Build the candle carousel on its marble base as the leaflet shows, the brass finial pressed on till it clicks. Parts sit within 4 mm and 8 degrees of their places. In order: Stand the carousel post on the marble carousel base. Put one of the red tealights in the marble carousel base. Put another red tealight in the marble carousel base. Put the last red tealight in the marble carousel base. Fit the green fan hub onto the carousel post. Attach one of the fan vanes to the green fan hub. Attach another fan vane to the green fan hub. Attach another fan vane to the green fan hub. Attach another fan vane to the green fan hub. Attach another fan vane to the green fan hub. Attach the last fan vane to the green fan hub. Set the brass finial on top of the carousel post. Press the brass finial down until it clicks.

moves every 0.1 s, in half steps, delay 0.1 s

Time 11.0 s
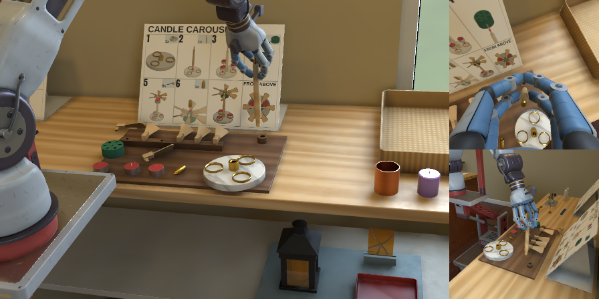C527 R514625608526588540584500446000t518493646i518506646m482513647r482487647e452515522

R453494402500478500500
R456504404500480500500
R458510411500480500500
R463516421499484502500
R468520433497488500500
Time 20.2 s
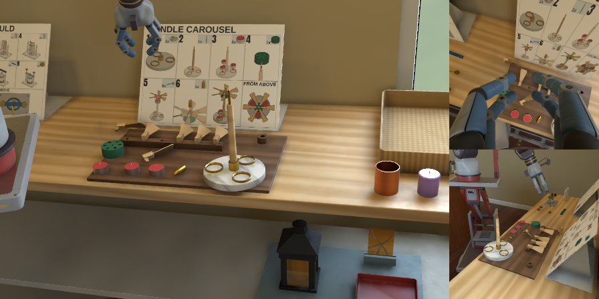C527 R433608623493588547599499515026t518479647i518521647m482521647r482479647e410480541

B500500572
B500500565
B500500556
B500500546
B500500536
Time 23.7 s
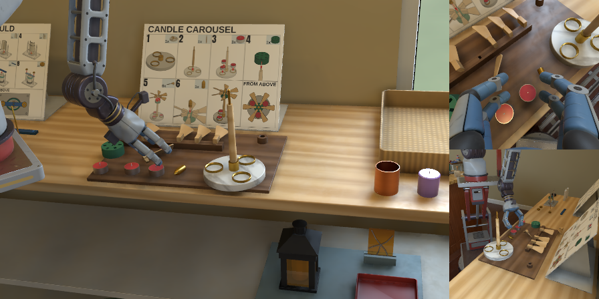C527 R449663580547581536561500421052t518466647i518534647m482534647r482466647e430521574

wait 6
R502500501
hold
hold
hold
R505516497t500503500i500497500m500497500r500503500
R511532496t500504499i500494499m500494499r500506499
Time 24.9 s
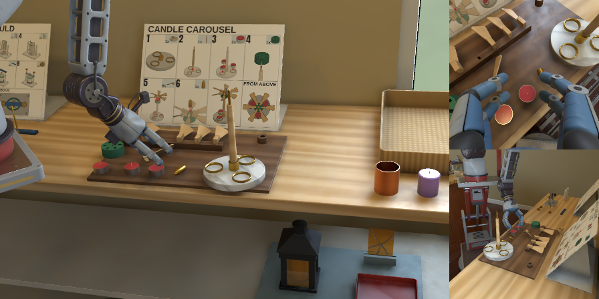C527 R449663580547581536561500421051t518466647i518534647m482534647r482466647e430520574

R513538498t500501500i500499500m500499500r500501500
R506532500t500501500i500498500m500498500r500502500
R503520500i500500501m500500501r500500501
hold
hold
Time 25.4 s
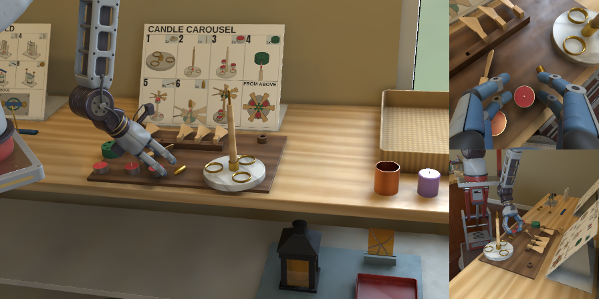C527 R451671580547581536561500421045t518470646i518530647m482530647r482470647e434529576

Rt500501500i500498499m500498499r500502499
Rt500505500i500494499m500494499r500506499
hold
Rt500505500i500495500m500495500r500505500
Rt500502500
Rt500504499i500493498m500492498r500508498
Rt500507497i500489496m500487496r500513496
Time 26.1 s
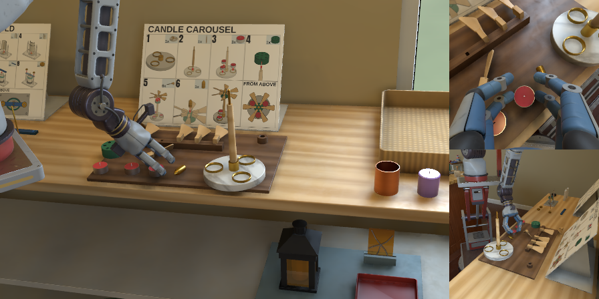C527 R451671580547581536561500421030t518476646i518522646m482525647r482475647e434529576

Ri500490497
Rt500504499
Rt500495503i500509504m500499501r500501501
Rt500494503i500510504
R500498500
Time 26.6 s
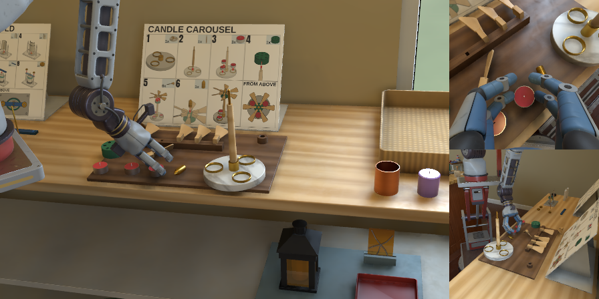C527 R451671580547581536561500421027t518478646i518520646m482525647r482474647e434529576

R500482500m500497500r500503500
R504464498500504500500i500501500
R524452494500516500500r500504499
R547454491500534500500m500496499
R567462486500552500500r500505499
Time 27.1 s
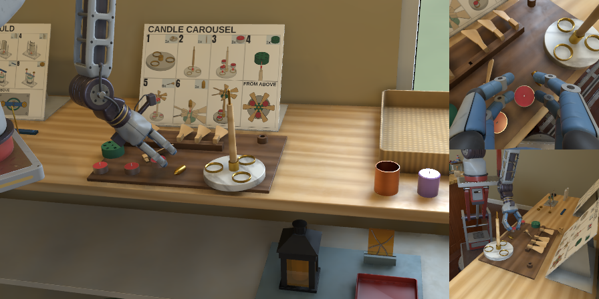C527 R456662578551581530551500414031t518477647i518523647m482525647r482475647e432518571

R577472484500566500500r500505499
R584484482500572500500m500495499
R585494483498572499500m500495498r500505498
R585508483497556500500
R581518485500538500500m500494498r500506498
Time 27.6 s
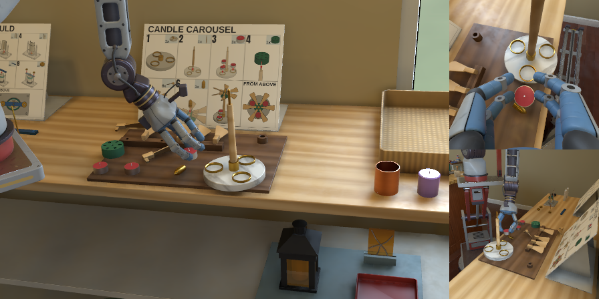C527 R477659573559581498496500400031t518476647i518523647m482525647r482475647e435514567

R566524488500520500500
R543522492
R522514495
hold
R502502501m500493498r500507498
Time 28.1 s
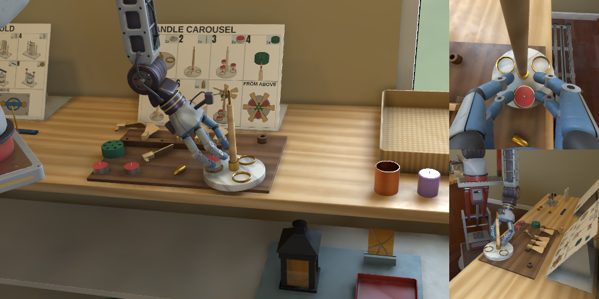C527 R488663571558581492487500401031t518476647i518523647m482525647r482475647e442519564

hold
hold
R500500500500502500500
Rm500492498r500508498
hold
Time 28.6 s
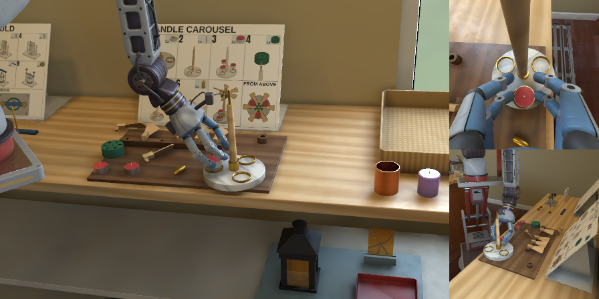C527 R488663571558581492487500401031t518476647i518523647m482525647r482475647e442520565

hold
R499502502
R499504504
R498508506m500491498r500509498
R497508503
R500508500
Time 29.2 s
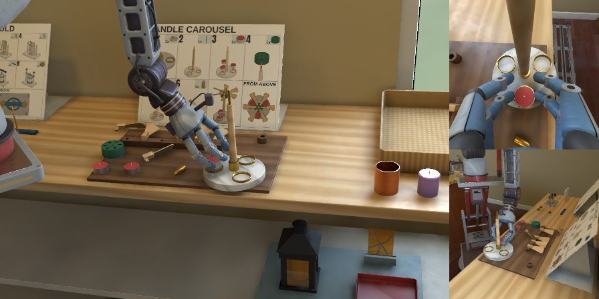C527 R487665572558581492487500401031t518476647i518523647m482525647r482475647e442521566

R501508498
R500506500r500510498
R500504500m500490498
R500504500
hold
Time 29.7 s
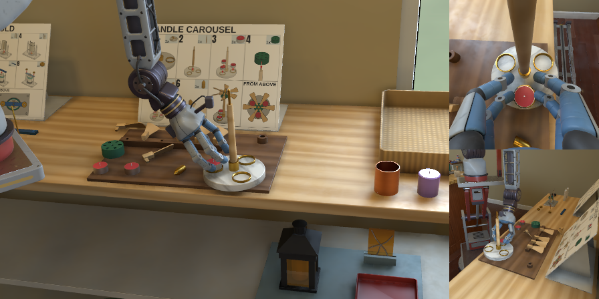C527 R488666572558581492487500401031t518476647i518523647m482525647r482475647e443522566

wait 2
Rt500497500i500504500m500493498r500507498
R500498500t500493500i500507500m500497498r500503498
Rt500493500i500507500m500500499r500500498
Ri500505500m500501499r500499498
Rm500502499r500498499
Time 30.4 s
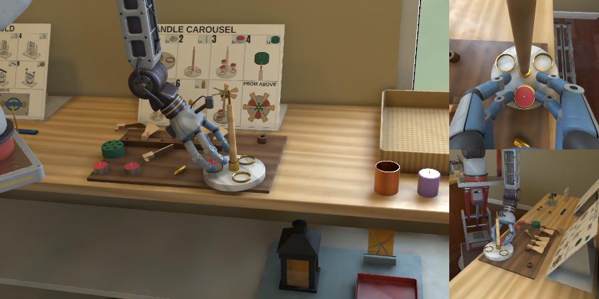C527 R488666572558581492487500401044t518470647i518530647m482526646r482474646e442522566

Rm500502499r500498500
Rm500503500r500497501
Rm500504501r500496501
R497498500
R492484501
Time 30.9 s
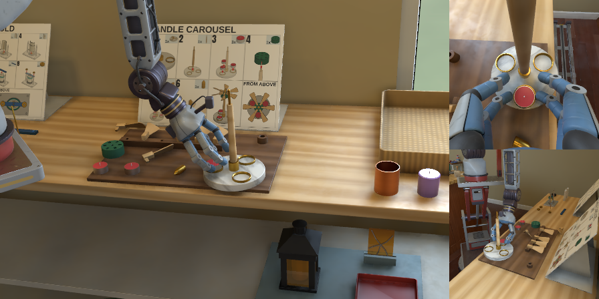C527 R488666572558581492487500401046t518469647i518531647m482530646r482470646e442522566

R485470503
R464458506
R441458510500496500500t500499500i500501500m500502501r500498501
R426464513500476500500t500497500i500503500m500503501r500497501
R426478513500454500500m500503500r500497500
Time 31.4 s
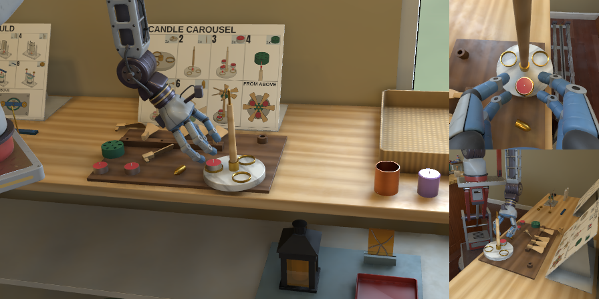C527 R478657573559581494490500401047t518468647i518532647m482532647r482468647e433512567

R430488511500440500500
R434494512500436500500
R440500512500434500500
R443502512500432500500
R447504510502432501500
